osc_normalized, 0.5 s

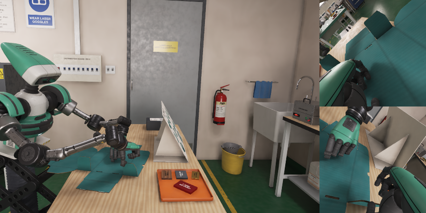R 656 -118 69, 6 17 -98, 29 94 18, 22, tips 16 23 104, 16 76 108, 6 44 74, -10 40 66, -22 39 60. L 533 32 -1, 1 -4 -100, -1 100 -4, 27, tips 15 -18 106, 16 -76 107, 6 -44 75, -10 -40 66, -22 -39 59. Base. Camera 964 -1102 546, -17 97 -20, 98 18 3

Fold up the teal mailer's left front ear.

[-0.002, 0.373, -0.148, 0.000, 0.000, 0.000, 0.46, 0.001, -0.024, 0.014, 0.000, 0.000, 0.000, 0.000, 0.000, 0.000, 0.000, 0.000, 0.000, 0.000, 0.000, 0.000, 0.000, 0.000, 0.000, 0.000, 0.000, 0.000, 0.40, 0.000, 0.000, 0.000, 0.000, 0.000, 0.000, 0.000, 0.000, 0.000, 0.000, 0.000, 0.000, 0.000, 0.000, 0.000, 0.000, 0.001, 0.001]
